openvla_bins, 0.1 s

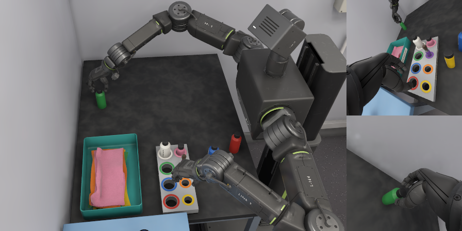R -309 -108 1467, -3 69 73, -100 -4 0, 38, tips 12 14 105, 18 64 106, 4 65 105, -11 65 103, -23 67 91. L 47 203 1119, -3 68 73, 78 48 -41, 32, tips 12 -17 104, 18 -61 105, 3 -62 105, -11 -62 102, -23 -64 92. Base. Camera 1107, 3 -68 -73

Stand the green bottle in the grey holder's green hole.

128 129 129 128 128 128 121 128 128 128 128 128 128 128 128 128 128 128 128 128 128 128 128 128 128 128 128 128 103 128 128 128 128 128 128 128 128 128 128 128 128 128 128 128 128 128 128
